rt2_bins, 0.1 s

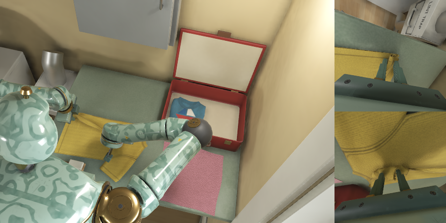R 455 -105 28, 49 5 -87, -12 99 -1, 33. L 492 126 24, 30 4 -95, 95 12 30, 18. Base. Camera -136 -354 1114, 57 8 -81, 25 -96 8

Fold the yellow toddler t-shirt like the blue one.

0 127 128 130 128 129 128 179 128 128 128 126 135 128 212 128 128 128
